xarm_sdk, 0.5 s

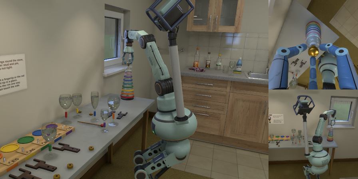R 231 -486 339, 0 1 -100, -95 30 1, 39, tips 0 -28 146, 23 14 146, -25 13 147. Base. Camera 244 1582 611, -4 -97 -24, -100 3 4
arm.set_servo_cartesian([230.6, -486.1, 339.5, 179.7, 0.5, -107.4])
arm.set_gripper_position(234)
arm.move_thumb(0.0, -27.5, 146.3)
arm.move_index(23.4, 14.0, 146.2)
arm.move_middle(-24.6, 13.3, 146.7)
base.move(0.0, 0.0, 0.0)

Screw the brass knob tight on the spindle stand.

arm.set_servo_cartesian([229.8, -485.9, 339.4, 180.6, 0.7, -47.6])
arm.set_gripper_position(249)
arm.move_thumb(0.0, -28.9, 146.3)
arm.move_index(24.8, 14.9, 146.1)
arm.move_middle(-24.9, 14.0, 146.6)
